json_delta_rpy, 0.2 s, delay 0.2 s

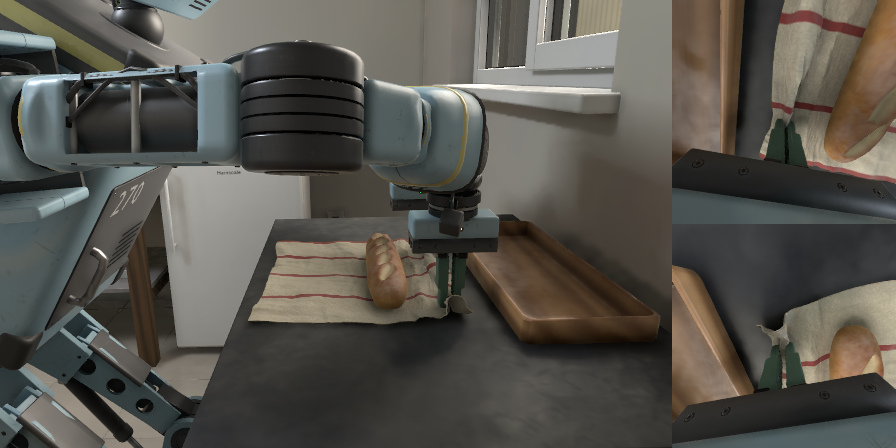R 567 -111 14, 0 1 -100, -100 0 0, 7. L 564 117 13, 1 0 -100, -100 0 -1, 2. Base. Camera 423 -772 309, -1 96 -27, 100 1 -2

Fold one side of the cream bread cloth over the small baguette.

{"right": {"position": {"x": -3.3, "y": 0.2, "z": 11.8}, "rotation": {"roll": 0.0, "pitch": -0.3, "yaw": 0.1}, "grip": 0.05}, "left": {"position": {"x": -3.2, "y": 0.2, "z": 11.3}, "grip": 0.03}}
